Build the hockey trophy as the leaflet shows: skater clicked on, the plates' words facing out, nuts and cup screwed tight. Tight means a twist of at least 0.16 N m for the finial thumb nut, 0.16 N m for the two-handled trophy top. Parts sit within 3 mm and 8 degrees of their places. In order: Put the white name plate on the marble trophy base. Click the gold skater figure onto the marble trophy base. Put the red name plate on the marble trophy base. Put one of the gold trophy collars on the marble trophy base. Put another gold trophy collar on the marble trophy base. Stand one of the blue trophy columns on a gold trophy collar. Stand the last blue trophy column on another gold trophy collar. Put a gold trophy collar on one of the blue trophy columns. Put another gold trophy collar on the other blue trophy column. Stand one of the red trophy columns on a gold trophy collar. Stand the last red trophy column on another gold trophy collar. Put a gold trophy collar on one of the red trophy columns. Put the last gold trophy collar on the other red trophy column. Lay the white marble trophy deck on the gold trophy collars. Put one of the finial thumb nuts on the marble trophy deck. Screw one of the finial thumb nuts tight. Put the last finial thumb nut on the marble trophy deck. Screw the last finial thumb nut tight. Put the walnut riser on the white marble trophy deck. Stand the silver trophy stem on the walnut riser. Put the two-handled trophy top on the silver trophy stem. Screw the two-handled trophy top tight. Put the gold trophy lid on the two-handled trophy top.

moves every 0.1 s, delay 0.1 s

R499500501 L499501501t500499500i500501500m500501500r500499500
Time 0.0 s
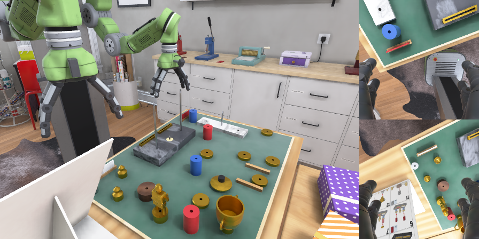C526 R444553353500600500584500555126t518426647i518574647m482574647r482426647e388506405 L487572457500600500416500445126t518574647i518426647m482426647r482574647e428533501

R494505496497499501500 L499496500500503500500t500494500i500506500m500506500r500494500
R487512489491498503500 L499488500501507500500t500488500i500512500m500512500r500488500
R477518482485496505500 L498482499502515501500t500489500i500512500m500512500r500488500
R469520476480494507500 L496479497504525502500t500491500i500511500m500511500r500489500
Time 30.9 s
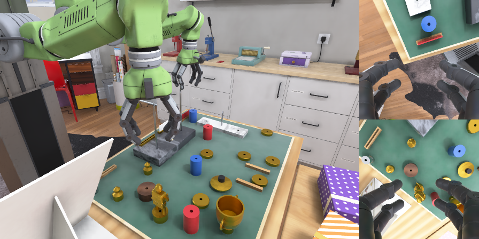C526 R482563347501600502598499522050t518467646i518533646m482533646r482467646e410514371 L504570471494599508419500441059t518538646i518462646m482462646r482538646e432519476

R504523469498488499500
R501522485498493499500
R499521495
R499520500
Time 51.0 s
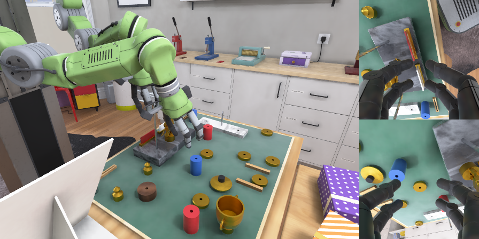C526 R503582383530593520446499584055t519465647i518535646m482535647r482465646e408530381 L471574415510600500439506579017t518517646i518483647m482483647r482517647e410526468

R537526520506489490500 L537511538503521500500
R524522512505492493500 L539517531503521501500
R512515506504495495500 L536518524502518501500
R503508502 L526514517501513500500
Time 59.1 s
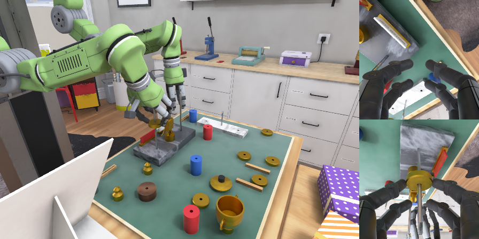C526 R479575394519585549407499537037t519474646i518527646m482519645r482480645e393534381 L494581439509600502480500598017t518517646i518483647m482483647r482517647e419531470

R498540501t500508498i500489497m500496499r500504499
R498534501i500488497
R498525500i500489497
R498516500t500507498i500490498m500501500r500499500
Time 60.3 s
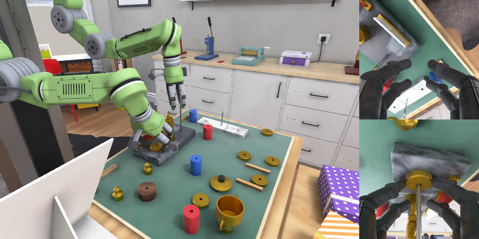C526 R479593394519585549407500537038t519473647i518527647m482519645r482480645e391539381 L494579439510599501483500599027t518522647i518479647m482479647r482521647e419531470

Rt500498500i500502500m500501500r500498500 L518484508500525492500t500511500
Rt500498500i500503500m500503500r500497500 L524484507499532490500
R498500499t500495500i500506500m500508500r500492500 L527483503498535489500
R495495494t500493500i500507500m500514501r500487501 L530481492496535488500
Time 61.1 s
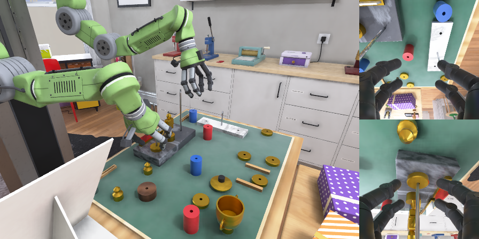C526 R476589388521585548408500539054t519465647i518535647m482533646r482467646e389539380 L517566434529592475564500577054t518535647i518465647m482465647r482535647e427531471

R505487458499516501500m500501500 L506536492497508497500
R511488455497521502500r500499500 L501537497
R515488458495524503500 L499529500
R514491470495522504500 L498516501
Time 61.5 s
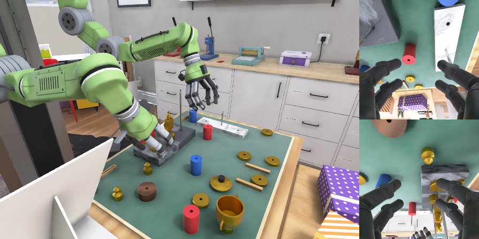C526 R480583370530587539421500561054t519465647i518535647m482534646r482465647e390537377 L520579430530590469572500569054t518535647i518465647m482465647r482535647e429534471

R512494484496517504500
R507497494497510503500
hold
hold
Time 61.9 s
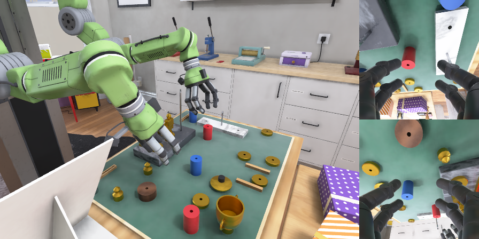C526 R485581363533590528435500576054t519465647i518535647m482534646r482465647e393535375 L520581430530590469572500569054t518535647i518465647m482465647r482535647e428535472

L499501500500500499500
hold
hold
B500501499
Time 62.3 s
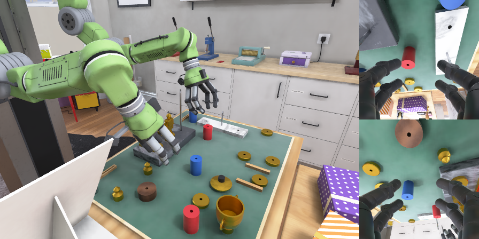C526 R484581363533590528435500576054t519465647i518535647m482534646r482465647e393535376 L520581430531590469572499569054t518535647i518465647m482465647r482535647e427536472

B504507492
B510519479
B517532464
B523542452
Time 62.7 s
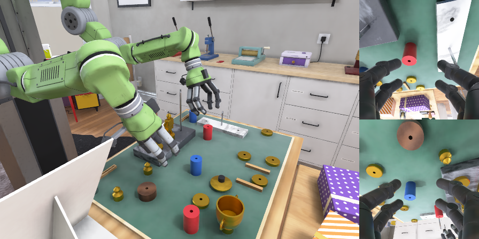C526 R484581361535590527439500579054t519465647i518535647m482534646r482465647e394535378 L523580427530590468575499566054t518535647i518465647m482465647r482535647e431536473

B527548446
B528550444
B526548446
B522541453
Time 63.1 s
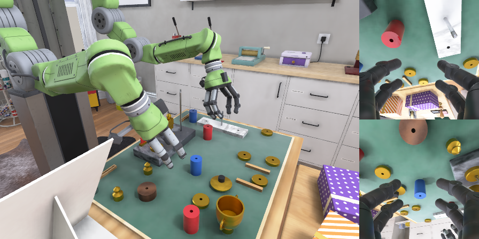C526 R490581360538590520452500588054t519465647i518535647m482534646r482465647e401535389 L538582418523590463585500553054t518535647i518465647m482465647r482535647e453536477

B517531464
B510517479
hold
hold
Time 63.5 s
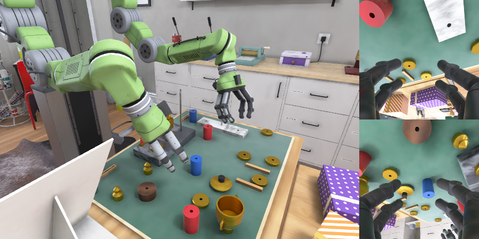C526 R491581357540590517461500592054t519465647i518535647m482534646r482465647e406535396 L545581411520590461589500545054t518535647i518465647m482465647r482535647e467536478

hold
hold
hold
hold
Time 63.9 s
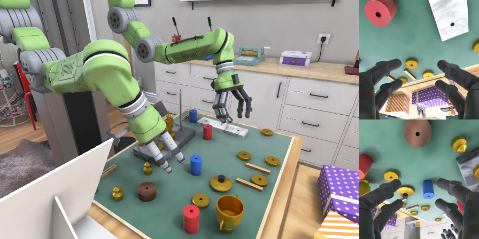C526 R489581356540590517461500592054t519465647i518535647m482534646r482465647e406535395 L543581410520590461589499545054t518535647i518465647m482465647r482535647e467536477

R501501501
hold
hold
L498494499499500499500
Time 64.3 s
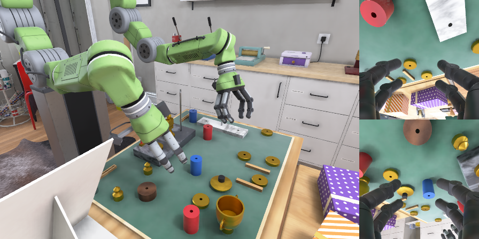C526 R490581357540590517460500592054t519465647i518535647m482534646r482465647e407535395 L544581411520590461589500545054t518535647i518465647m482465647r482535647e467536478

L499490496497500498500
L499494486494498497500
L500503475491498497500
L503514465491499497500
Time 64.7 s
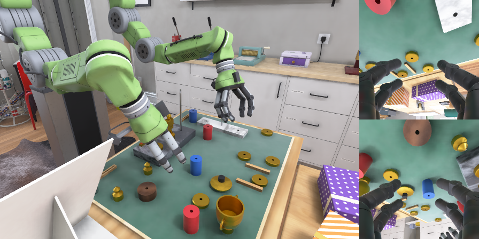C526 R490581357540590517461500592054t519465647i518535647m482534646r482465647e406535395 L544578406524587456589499546054t518535647i518465647m482465647r482535647e466536478

L506524461492501496500
L507527463494502497500
L507525470495502497500
L505520481
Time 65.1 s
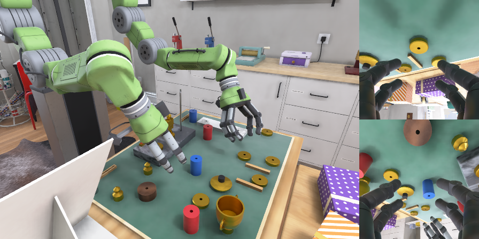C526 R490581357540590517461500592054t519465647i518535647m482534646r482465647e407535395 L548588390526581447589500545054t518535647i518465647m482465647r482535647e470536472

L501515491498501499500
L500508498
L500503501499500499500
hold
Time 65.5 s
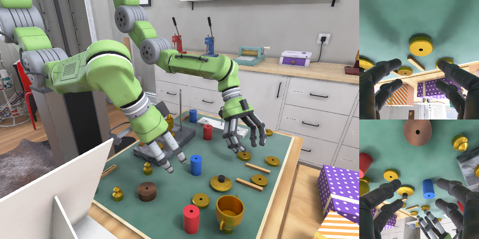C526 R490581357540590517461500592054t519465647i518535647m482534646r482465647e406535396 L549593386527579445590500544054t518535647i518465647m482465647r482535647e472536469

hold
L500505501
L500510501
L500512501
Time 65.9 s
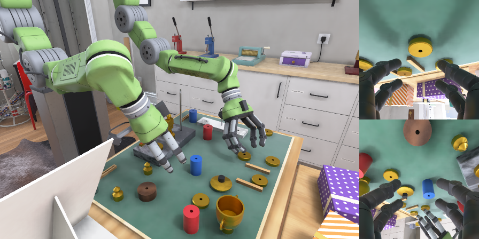C526 R490581357540590517460500592054t519465647i518535647m482534646r482465647e406535395 L549595386527579445590500544054t518535647i518465647m482465647r482535647e472536469

L500512501499500500500
L499512501
L498512501
L499507500500500500500
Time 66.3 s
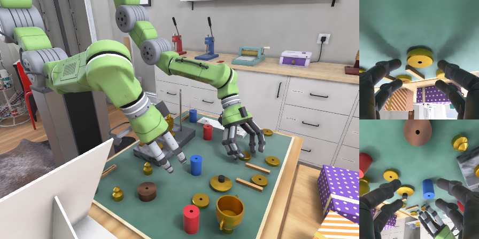C526 R490581357540590517461500592054t519465647i518535647m482534646r482465647e406535396 L549600386527579444590500544054t518535647i518465647m482465647r482535647e473536469

hold
hold
L500503501t500494500i500506500m500506500r500494500
L500503502t500489500i500511500m500511500r500489500
Lt500496499i500506499m500506499r500495499
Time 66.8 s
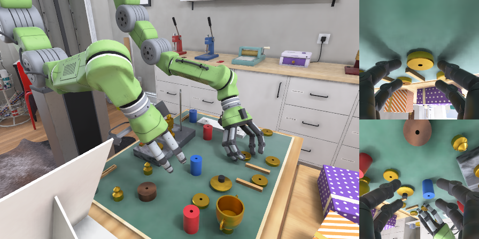C526 R490581357540590517460500592054t519465647i518535647m482534646r482465647e406535395 L549601386527579444590500544053t518534647i518465647m482466647r482535647e474536468

Lt500488497i500523495m500519495r500482495
Lt500479493i500536488m500530489r500470489
L501501502t500477492i500538486m500532487r500468487
L500493501t500478492i500533488m500519492r500480492
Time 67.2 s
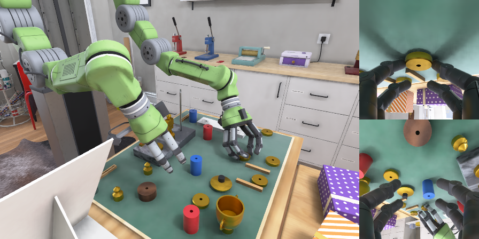C526 R490581357540590517461500592054t519465647i518535647m482534646r482465647e407535395 L549601386527579444590501544036t518525645i518473646m482486643r482515642e474536468

L499482501t500482494i500527491m500505499r500495499
L497470503500502500500t500488497i500518496m500496503r500503503
L494463507501506500500t500494499i500511498m500490505r500510505
L489455514500512500500i500510498m500490504r500510504
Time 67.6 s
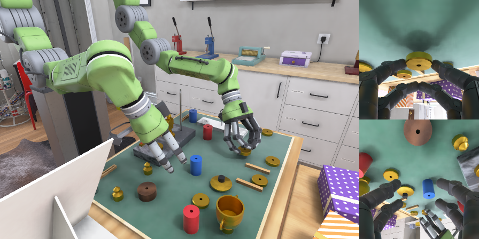C526 R490581357540590517460500592054t519465647i518535647m482534646r482465647e406535395 L549594386526579444590500543035t518525646i518473646m482494641r482507641e472536470

L485449519500517500500t500495499i500509498m500491503r500509503
L482448522500521500500t500495499i500507498m500494501r500506501
L480448524500523501500i500507499r500504501
L475451526500525501500
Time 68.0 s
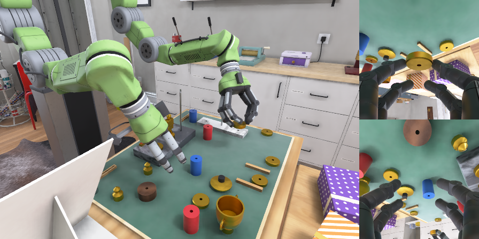C526 R490581357540590517460500592054t519465647i518535647m482534646r482465647e406535395 L542572393514579440598499522037t518526646i518473647m482483645r482517645e470535475

L469455526500526501500t500493498i500510498m500501500r500499500
L462462526501526501500t500492498i500511497m500503499r500497499
L456469527501527501500
L450478526500527501500t500493498
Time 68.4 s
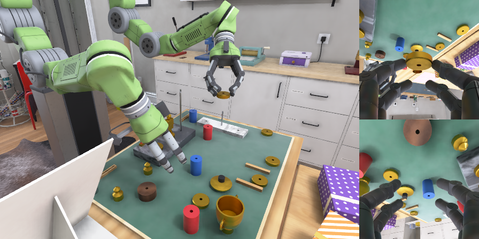C526 R490581357540590517460500592054t519465647i518535647m482534646r482465647e407535395 L528553404492579439599499486036t518526646i518473647m482482645r482518645e470530478

L448486525500526501500m500500501r500501500
L450492522501523501500t500494499i500509498m500499501
L456495519501521501500
Re501500499 L468500513500516502500t500495499m500499500e488485506
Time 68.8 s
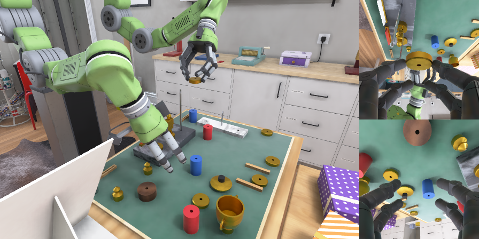C526 R490581357540590517460500592054t519465647i518535647m482534646r482465647e407535395 L505545414471579446587499451036t518526646i518473647m482483645r482517644e462527483

Re501501499 L480505508500511502500i500508498m500498500r500502501e492487504
L491512504501507501500t500496499i500506499m500497501r500503501e498495501
L497516501e501502500
L499511501e500502500
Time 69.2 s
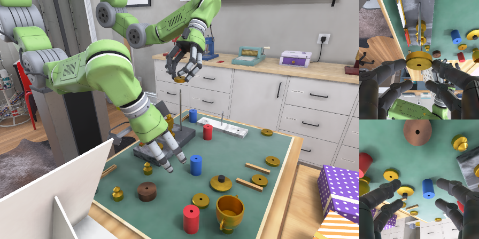C526 R490581357540590517460500592054t519465647i518535647m482534646r482465647e407536395 L496547418461579453578500437037t518526647i518473647m482482645r482519645e457523485

L499504501499501500500t500495499m500499500
hold
L499500501500500500500
hold
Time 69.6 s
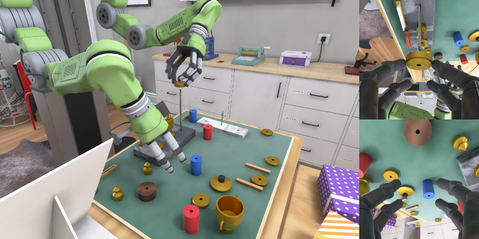C526 R490581357540590517460500592054t519465647i518535647m482534646r482465647e407536395 L496550418460579453577500436037t518526647i518473647m482480646r482520645e457524485

L499501500
hold
L499503500
L500506501
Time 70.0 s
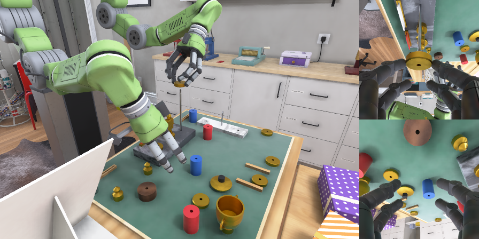C526 R490581357540590517460500592054t519465647i518535647m482534646r482465647e407536395 L496550418460579453577500436037t518526647i518473647m482480646r482520645e457524485

L500509501
L499512500
L499513500
L499513501
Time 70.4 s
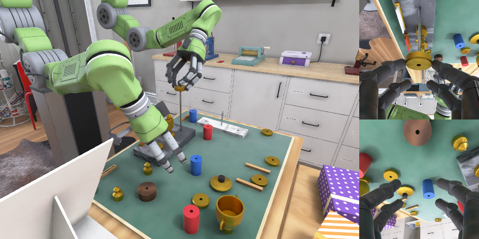C526 R490581357540590517460500592054t519465647i518535647m482534646r482465647e407536395 L496554418460579453577500436037t518526647i518473647m482480646r482520645e457526485

L499508501
L499503501
hold
hold
L499514501
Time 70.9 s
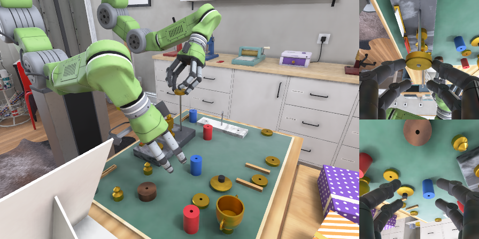C526 R490581357540590517460500592054t519465647i518535647m482534646r482465647e407536395 L496557418460579453577500436037t518526647i518473647m482480646r482520645e457528486

L499528501
L500538501
L499544501
L499545500
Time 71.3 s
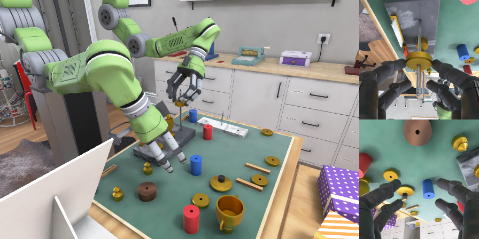C526 R490581357540590517461500592054t519465647i518535647m482534646r482465647e407536395 L496569418460579453577501436037t518526647i518473647m482480646r482520645e456533486

L499545501
L499541501
L499535501i500508498m500501500r500499500
L499525501
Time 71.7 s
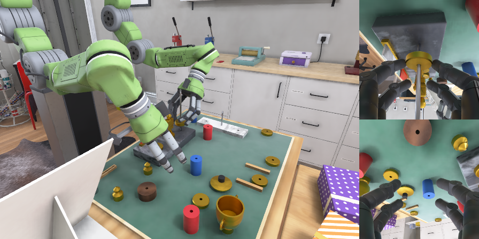C526 R490581357540590517461500592054t519465647i518535647m482534646r482465647e407536395 L496587418460579453576501436037t518526647i518473647m482480646r482520645e455539487

L499516501
L499507501
Lt500496499i500507498r500501500
Lm500499500
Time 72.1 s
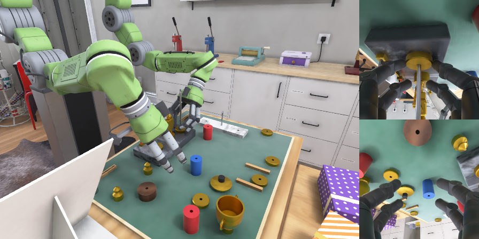C526 R490581357540590517460500592054t519465647i518535647m482534646r482465647e407536395 L496593418460579453577500436037t518526647i518473647m482481646r482519645e454541487

hold
R499499501 Lt500497499i500505499
R499489501 Lt500499500i500502500m500501500
R498478501500501500500 Lt500501500i500499500m500501500
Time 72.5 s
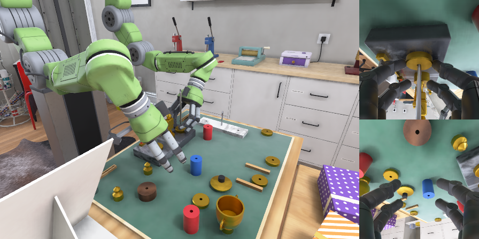C526 R490580357540590517460500592054t519465647i518535647m482534646r482465647e407536395 L496593418460579453577500436037t518526647i518473647m482480646r482520645e454541487

R497474499 Lt500501500i500499500m500499500r500501500
R497477498 Lt500502500i500498500m500497500r500502500
R498487498 Lt500502500i500497500m500496500r500503500
L501499501t500505500i500494500m500492501r500508501
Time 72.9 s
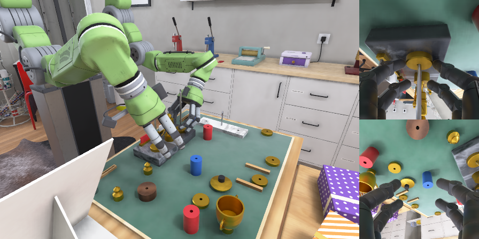C526 R489570356540590516461500592054t519465647i518535647m482534646r482465647e407533395 L495593418460579453577500436041t518528647i518471647m482479646r482521645e454541487

L505493503t500507500i500493500m500488501r500512501
R500501501 L509486506i500496500m500489501
L511482508r500507500
L513478509t500501500
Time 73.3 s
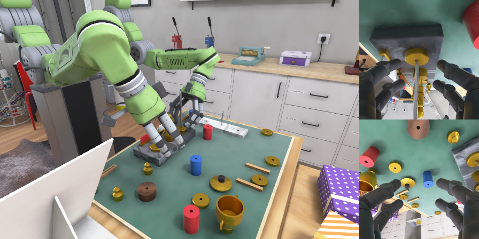C526 R489570356540590517461500592054t519465647i518535647m482534646r482465647e408533394 L498589420461579453577500436054t518535647i518465647m482468647r482532646e455540487

L518470512m500498500
L524463514
L526463508500499501500
L524469497499497502500
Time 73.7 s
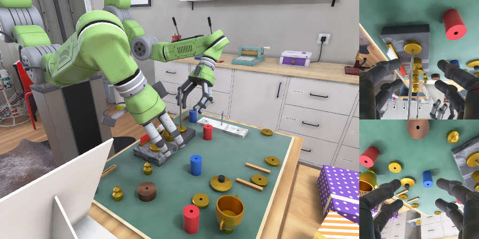C526 R489570356540590517461500592054t519465647i518535647m482534646r482465647e408533394 L507574425461579452577500436054t518535647i518465647m482465647r482534646e460535486

L519483477498495502500
L513498458497493503500
L506510446496491503500
L501517441495490502500
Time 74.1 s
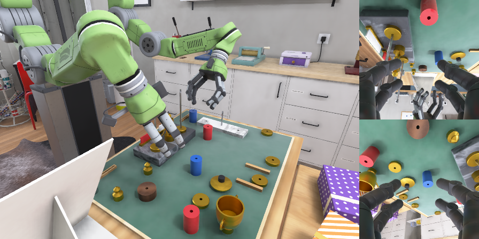C526 R489570356540590517461500592054t519465647i518535647m482534646r482465647e408533394 L516569412462575447582502443054t518535647i518465647m482465647r482535646e470531481

L496520439496492501500
L492519440498495500500
L485514443500501497500
L479510448503508495500
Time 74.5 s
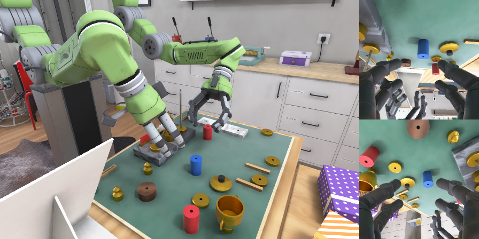C526 R489570356540590517461500592054t519465647i518535647m482534646r482465647e407533394 L515577386464573441586502450054t518535647i518465647m482465647r482535646e475531471

L477509458505512495500
L479511470504512495500
L486516485502507496500
L494519497
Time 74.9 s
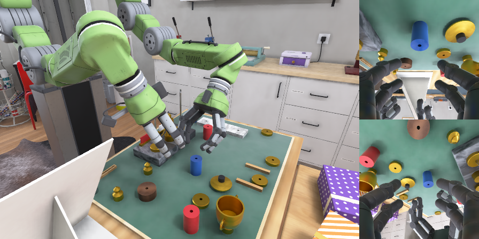C526 R489570356540590517461500592054t519465647i518535647m482534646r482465647e407533394 L506581369460578452577501436054t518535647i518465647m482465647r482535646e478525456

L498513502500500499500
L500505502
hold
hold
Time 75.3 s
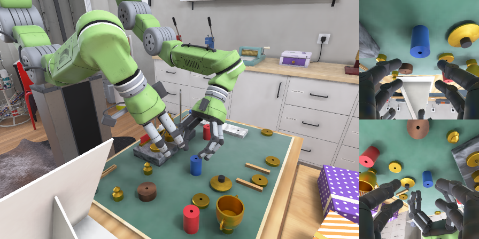C526 R489570356540590517461500592054t519465647i518535647m482534646r482465647e407533394 L506586369460579453577500436054t518535647i518465647m482465647r482535646e478525455

L500504501t500497500i500503500m500503500r500498501
L500509501t500497499i500505499m500504499r500496500
R499500501 L500512501t500491498i500513497m500513498r500488498
L500512501t500498500i500503500m500503500r500498500
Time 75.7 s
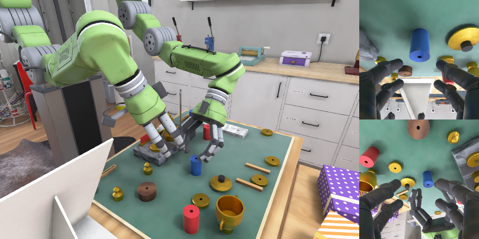C526 R489570356540590517461500592054t519465647i518535647m482534646r482465647e407533394 L506588369460579453577500436048t518533646i518468647m482468646r482532646e479525455

L500511501i500498501m500499501
L499510501i500495501m500495501
L499507501
Lr500501500
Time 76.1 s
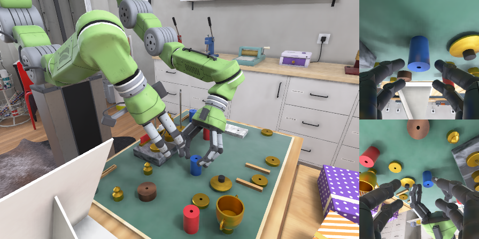C526 R489570356540590517461500592054t519465647i518535647m482534646r482465647e407533394 L506593369460579453577500436045t518531647i518469647m482469647r482530646e479525454

hold
hold
Lt500494500i500506500m500506500r500494500
L500500502t500488500i500511500m500511500r500489500
Lt500496499i500505499m500506499r500495499
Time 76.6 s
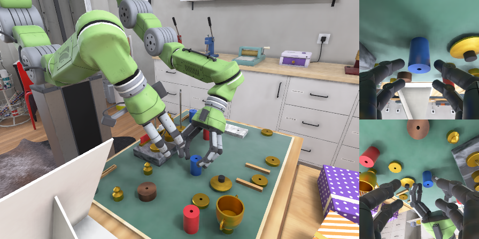C526 R489570356540590517461500592054t519465647i518535647m482534646r482465647e407533394 L506593369460579453577500436040t518528647i518471647m482471647r482529647e479525454

Lt500489496i500517495m500517495r500483495
Lt500482493i500527490m500526490r500474490
L499498501t500477491i500531487m500529487r500471487
L499489501t500477491i500530487r500480491
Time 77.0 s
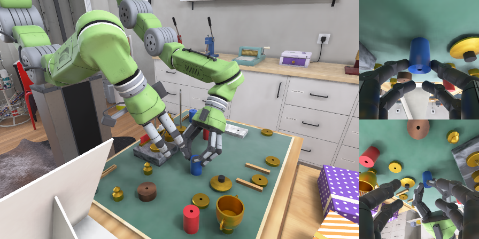C526 R489570356540590517461500592054t519465647i518535647m482534646r482465647e407533394 L506593369460579453577500436028t518522646i518478646m482493641r482507641e479525454

L499477503t500478492m500512495r500488495
L497464508500501500500t500480493i500527489m500509497r500491497
L494453514t500482494i500525491m500507498r500493498
L493445518500502500500t500484494i500522492m500505498r500496498
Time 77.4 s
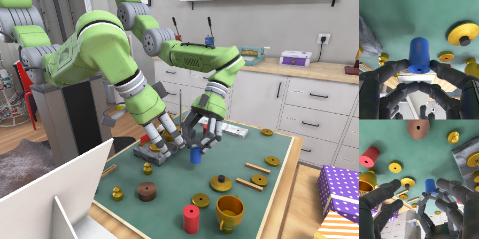C526 R489570356540590517461500592054t519465647i518535647m482534646r482465647e407533394 L505581371461579453576500436027t518521646i518478646m482494641r482506641e477526456

L492441521t500487495i500520493m500502499r500498499
L491441522500502501500t500489497i500517495m500499501r500501501
L489442522500503501500t500490497i500515495m500498501r500502501
L483444522t500491497i500514496m500497501r500503501
